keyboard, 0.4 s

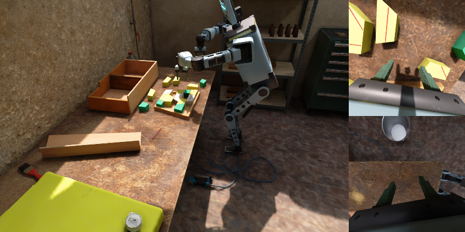R 233 876 2307, 0 100 0, 100 0 -4, 61. L 37 916 1937, 1 100 0, 96 -1 -27, 68. Base. Camera 1007, -2 56 83, 100 3 0

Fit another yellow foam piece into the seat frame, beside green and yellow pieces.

L> a40 w82 q1
